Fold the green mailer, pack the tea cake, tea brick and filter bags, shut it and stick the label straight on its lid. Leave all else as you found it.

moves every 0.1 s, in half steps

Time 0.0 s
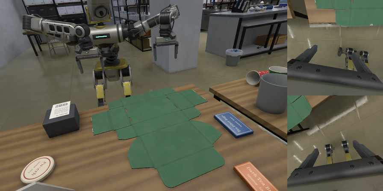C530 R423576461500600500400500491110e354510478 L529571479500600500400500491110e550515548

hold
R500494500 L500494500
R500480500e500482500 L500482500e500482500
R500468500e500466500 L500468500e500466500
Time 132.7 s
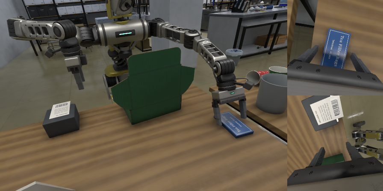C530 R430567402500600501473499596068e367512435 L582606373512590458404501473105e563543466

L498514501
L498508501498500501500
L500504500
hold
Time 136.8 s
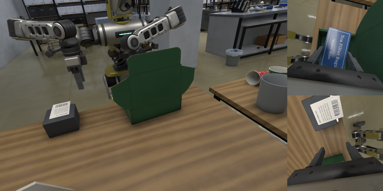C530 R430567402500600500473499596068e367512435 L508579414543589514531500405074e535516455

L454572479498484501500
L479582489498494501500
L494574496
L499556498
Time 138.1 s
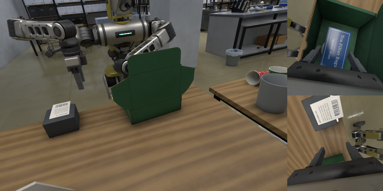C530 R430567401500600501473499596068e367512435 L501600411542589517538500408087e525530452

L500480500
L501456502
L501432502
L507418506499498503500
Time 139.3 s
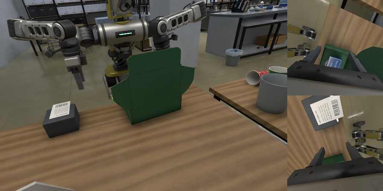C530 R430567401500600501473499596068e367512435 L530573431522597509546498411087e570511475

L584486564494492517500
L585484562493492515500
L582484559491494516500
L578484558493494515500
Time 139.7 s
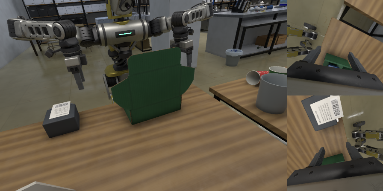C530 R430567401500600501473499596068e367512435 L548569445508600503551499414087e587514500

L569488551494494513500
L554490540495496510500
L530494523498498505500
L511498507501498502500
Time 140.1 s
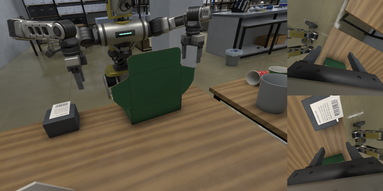C530 R430567402500600501473499596068e367512435 L559567453500600499553499416087e592519517

L502500499
hold
hold
B493500500
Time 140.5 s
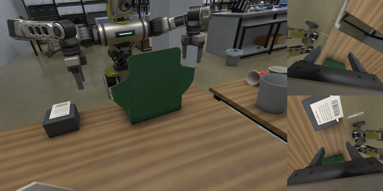C530 R430567402500600501473499596068e367512435 L560567453500600500554500416087e592519517

B483500500
B477500500
B482500500
hold
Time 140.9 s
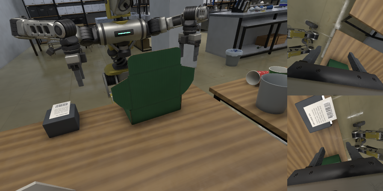C530 R427567409500600500473500596068e364512443 L557567461500600500554500416087e590519524

hold
hold
hold
hold
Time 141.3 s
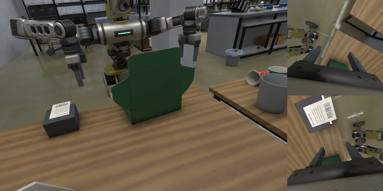C530 R428567409500600501473499596068e364512443 L557567460500600500554500416087e590519524

hold
hold
R500510500e500510500 L500510500e500510500
R500526500e500526500 L500526500e500526500
R500542500e500540500 L500542500e500540500
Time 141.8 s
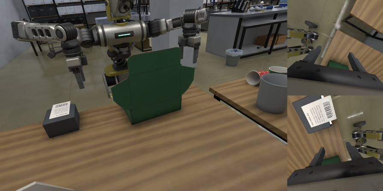C530 R428571409500600501473499596068e364514443 L557571460500600500554500416087e590522524

R500550500e500546500 L500550500e500546500
R500552500e500548500 L500552500e500548500
R500544500e500546500 L500544500e500546500
R500532500e500540500 L500532500e500540500
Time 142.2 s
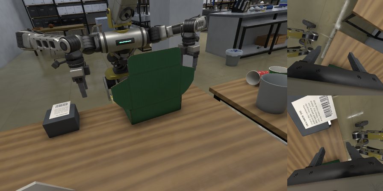C530 R428582409500600501473499596068e364524442 L557581460500600500554500416087e590532524

R500514500 L500514500
hold
hold
hold
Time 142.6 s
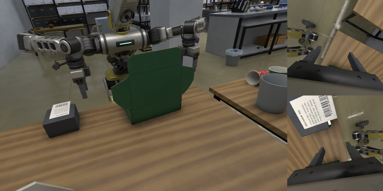C530 R428582409500600501473499596068e364527443 L557582460500600500554500416087e590534524

hold
R529476474502504489492 L496476461493498511473
R560452449505508474500 L491452420486496520500
R573442438506510470500 L491442403483496523500
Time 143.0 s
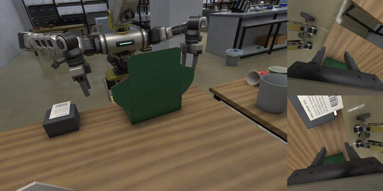C530 R436576402512599503477500597060e368525440 L556576449491599494555500417060e589533520

R573444438506510470500 L490442405481496524500
R573440438504508471500 L490442405481496524500
R571442439504508471500 L490444405481496524500
R566446443505510473500e554488478 L489446410483496523500
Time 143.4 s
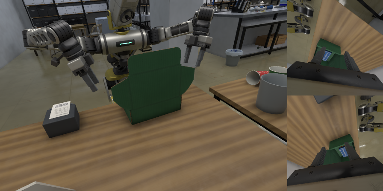C530 R449564390530595505483501598060e379523434 L554565431475595482558500418060e585530509

R559450448505508474500e552490480 L493448419484496521500e476486454
R549456456503506480500 L494458434487496518500e479486463
R538468466503506484500 L495466448490498512500
R523482481500504489500 L498482471492498507500
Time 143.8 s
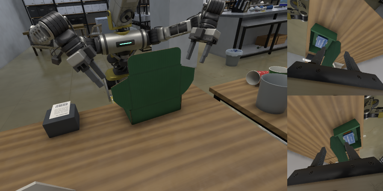C530 R461555379546589506488500599060e389521430 L552555416463589473559500420060e581528499

L498494490
hold
hold
hold
hold
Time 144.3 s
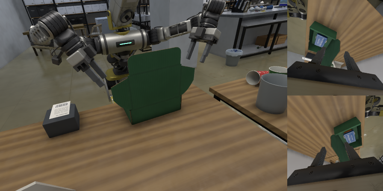C530 R461554379547588505488500599060e389521430 L552554415462588472560500420060e580528499

R515526499 L491528488
R530552499 L483552477
R533560498 L479558474502502499500
R526548501 L480546482
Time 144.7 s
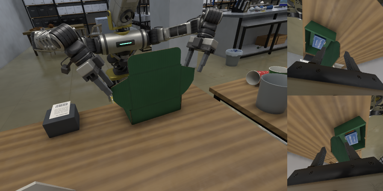C530 R466563379547588505488500599060e391525428 L549563412462588472559500420060e580531496

R519536504 L483536489
R514526503 L489526493
R507514502 L494514496
hold
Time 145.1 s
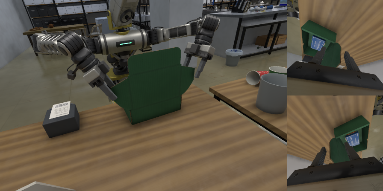C530 R469569379547588505488500599060e392527427 L547569410462588472559500420060e579534495

hold
hold
R500498500500500500460 L500500500500500500460
R500498500500500500460 L500500500500500500460
R500500500500500500460 L500500500500500500460
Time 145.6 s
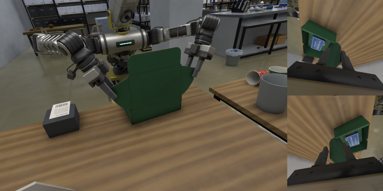C530 R469569379547588505488500599031e392527427 L547569410462589472559500420021e579534495

R500500500500500500469 L500500500500500500478
hold
hold
R500500500500504500500 L500500500500496500500
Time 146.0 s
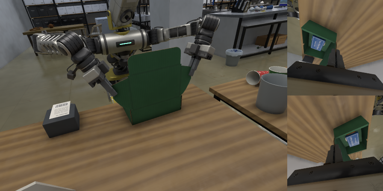C530 R469569379547588506488500599002e392527427 L546569410462588472559500419002e579534495

R501500502500514500500 L498500501500486500500
R502500506500528500500 L494500502500472500500
R507500506500540500500 L494500500500462500500
R510500505500546500500e486474514 L492500497500456500500
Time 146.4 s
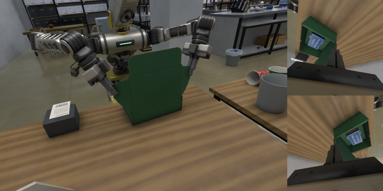C530 R470569381547588497507500600002e389525428 L545569410468588466572500431002e581533498

R513500501500548500500 L491500488500452500500
R517500500500552500500 L490500485500450500500e494478500
R520500497501552502500 L488500481500450500500e486472492
R522500496501552502500 L488500479500450500500
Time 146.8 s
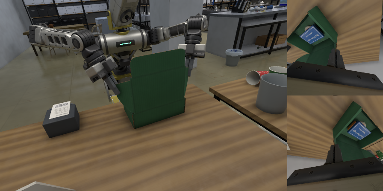C530 R473569380543588480543500590002e389519431 L543569407482588457592500462002e580528498

R526500495500552500500 L487500477500450500500
R528500494500552500500 L488500475500450500500
R529500491501552502500 L487500471500452500500
R530500489501552502500 L486500469500452500500
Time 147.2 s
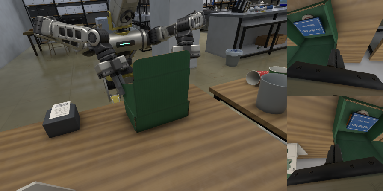C530 R479569379532588465574500567002e398512432 L541569402499588453600500498002e574523492

R530500489500550500500e569468508 L487502471500452500500
R531502491500546500500e567474509 L487502473498454501500
R526504495495542498500e551488504 L488504479493460498500
R518508502490534495500e530498501 L486508486488468496500
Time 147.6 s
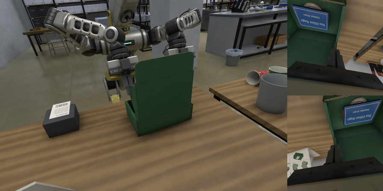C530 R485569377518587455593500537002e411507433 L538569396516587454595500532002e565519484

R508514510482524492500e504500500 L487514501479478495500
R501518515474514488500e489502498 L491518510471488492500
R495524521468506489500e476510494 L492524518466494489500
R491528523463502488500e473524487 L493528520463498486500
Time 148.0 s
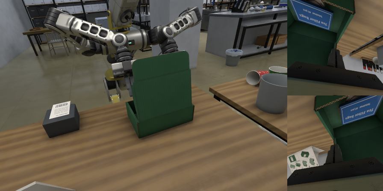C530 R485572380518575437597498526002e410507433 L536572398526575440591502542002e566518486

R491530521463500486500e478536481 L493530522463500486500
R494532517463500488500e492534479 L493532520463500486500
R495530515466500489500e506532483 L494530517465500488500
R496528512470500490500e513530484 L494528513470500490500
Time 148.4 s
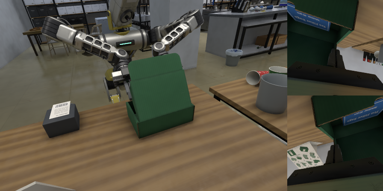C530 R484579384525552418596496527002e407515429 L534579402533552421591504541002e569522486

R495526508474498493500e516530485 L497526510472502489500
R494524507474496495500e511530485 L499526509476506488500
R493520505478494500500e509524490 L499520509482508487500e491504488
R494514502485494501500 L500514506490506491500e481480488
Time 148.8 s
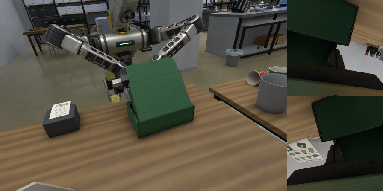C530 R483584386530533411595497531002e410521426 L534584404534533412593502537002e568527483

R498506501494496502500 L501508504496504495500e485480493
R500502500
R500500500501500502500
hold
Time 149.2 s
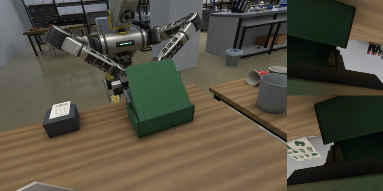C530 R482584386532530410594499533002e410522425 L534584404533530411594501535002e566525482

L500502500501500502522
hold
hold
hold
L501498502
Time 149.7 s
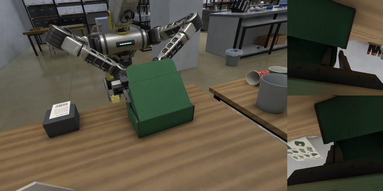C530 R482584386532531410594499533002e410522425 L534585404533531411594501535024e566525482

L496494512
L489490528
L483486541
L484480549501502497500e503480514
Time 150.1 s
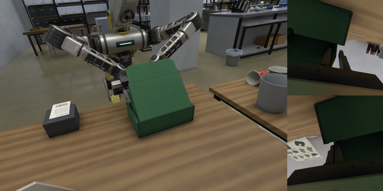C530 R482584386532531410594499533002e410522425 L532583410533531411594501535024e567524484

L498466550510510492500e516458543
L514454548520520484500e539454579
L528448539526526479500e558468608
L537446529529530476500e559484621
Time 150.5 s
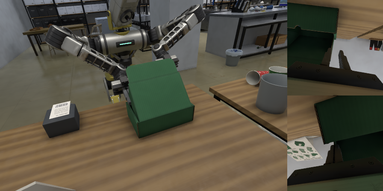C530 R482584386532531410594499533002e410522425 L534574420526539412597488522024e575516499

L535444519531534475500e546492615
L528444511533534475500e528494592
L515444499531534475500e510490554
L503442486531534475500e495482521
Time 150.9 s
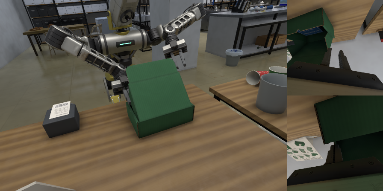C530 R482584386532531410594499533002e410522425 L540561422513556418595468493024e582514518

L495442476533534475500e481468494
L489444472533534475500
L487446471531534473500
L484448470531534473500
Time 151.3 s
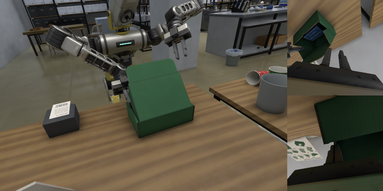C530 R482584386532531410594499533002e410522426 L539549417506572431582457462024e576507514

L475458467533534475500
L460470462533534475500
L440490454531534475500
L424506447531534475500
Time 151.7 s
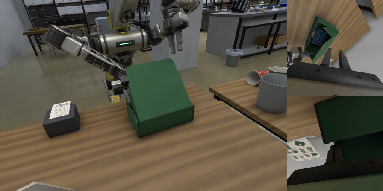C530 R482584386532531410594499533002e410522425 L530542408505585448560456433024e564501499

L422514446529532476500
L428512450526528479500
L442508460521524483500
L456506470514518486500
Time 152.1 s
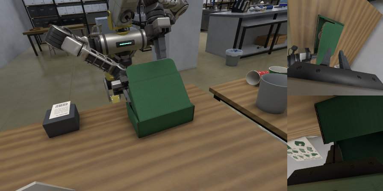C530 R482584386532531410594499533002e410522426 L514544398510593465537464414024e543503480

R502502499 L477504483506510493500
L493502494501502497500
hold
hold
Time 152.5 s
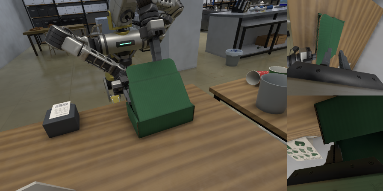C530 R482584386532531410594499533002e410522425 L511545396512594468532466412024e538504477

L504516494500500500523
L505532492
L500534506e513500506
L494524524
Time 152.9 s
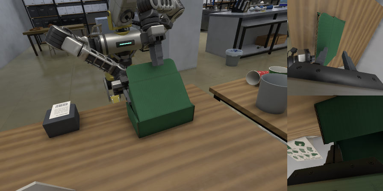C530 R482584386532531410594499533002e410522425 L511550396512594468532466412047e540505476

L490522530
L489532528
L491538523
L493544515503502501500
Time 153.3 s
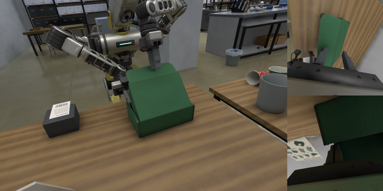C530 R482585386532529410594499533002e410523425 L510556401512594467532465412046e544504479

L497550508
L500552500
L503546492
L506542487
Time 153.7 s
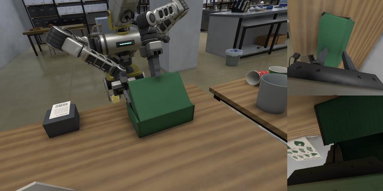C530 R482585386532529410594499533002e410523425 L510564401511594467532466412047e545507478

L508538482
L509536477500500500500
L511528472497500497500
L512522470492500497500
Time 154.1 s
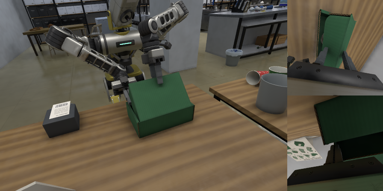C530 R482585386532530410594499533002e410522425 L511570398512594467532465412047e544511475

L511512468488500496500
L511506468488500496500
L508502471488500496500
L508500476490500495500
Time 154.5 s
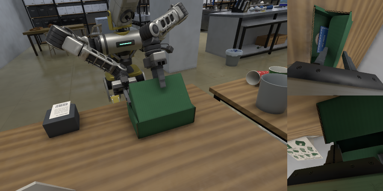C530 R482584385530531410595500532002e410522425 L513571391514591460530458415047e544512474

L504498483
L503498490496500500500
hold
hold
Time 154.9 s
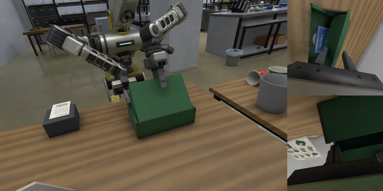C530 R482584385530531410595500531002e411522426 L514571390515589458530455416047e544512473

hold
L501500497
L497502508504500500500e496494501
L493504520510500503500e497494503
L490502525512500504500
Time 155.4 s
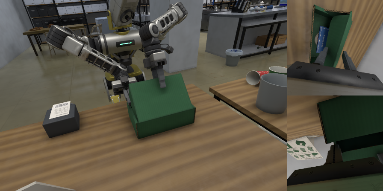C530 R482584385530531410595500531002e411522425 L513572392514591461530458414047e543511474

L492498524512500504500
L495498515508498503500
hold
hold
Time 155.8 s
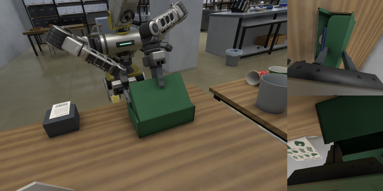C530 R483584386531531410594499533002e410522426 L512571395512593467531464412048e544511474

hold
R498500501500500500522
hold
R500500500
hold
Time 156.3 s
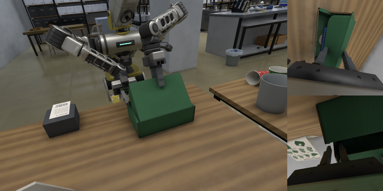C530 R482584386531531410594499533024e410522426 L512571395512593467531464412048e544511474

R498498507
R493494520
R488488535
R483484545e491484505
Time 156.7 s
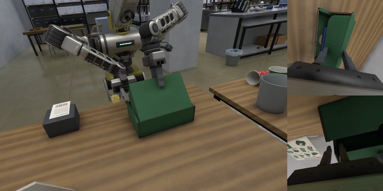C530 R481583390532531410594499533024e409521426 L512571395512593467531464412048e544511474

R474480544502496506500e479472512
R462474536502488516500e450464521
R453472522504482528500e416472528 L500504500
R449470507506478534500e391484533 L504510499503502501500
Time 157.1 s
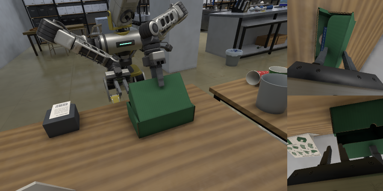C530 R473578398534536413591509540024e398515430 L512571395512593466531464412048e544511474

R453472494506474538500e386496539 L503516501
R458478490506472538500e398506541 L500522506500500500500
R462482489506472538500e417508540 L499524509497500499500
R465484488506472538500e434508536 L500524511493500498500
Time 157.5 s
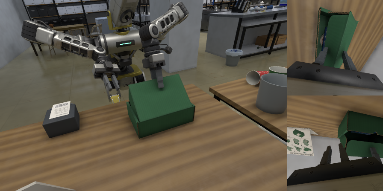C530 R465573397538549422578528556024e377515439 L511574396512593466531464412048e545511474

R470486488506472538500e451512529 L500526511490500495500
R472488487506472538500e465512522 L499528509487500494500
R472488487506472538500e473514514 L501528508487500494500
R473488487506472538500e481514507 L501526508487500494500
